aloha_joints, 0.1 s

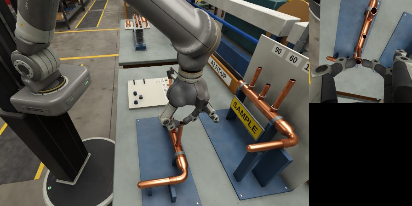R joints 3 28 -11 93 -13 70 -69, 620 -112 190, 0 0 -100, 84 55 0, 14, tips 0 -24 158, 30 106 172, 0 13 161, -30 111 168. Torso joints 736. Camera 597 -474 587, -14 74 -66, 98 18 -1
[0.056, 0.484, -0.189, 1.628, -0.231, 1.220, -1.196, 0.09, 0.000, -0.024, 0.158, 0.030, 0.106, 0.172, 0.000, 0.013, 0.161, -0.030, 0.111, 0.168, 0.736]

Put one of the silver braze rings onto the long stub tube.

[0.058, 0.496, -0.186, 1.636, -0.221, 1.196, -1.190, 0.00, 0.000, -0.020, 0.156, 0.030, 0.111, 0.168, 0.000, 0.006, 0.157, -0.030, 0.111, 0.168, 0.736]
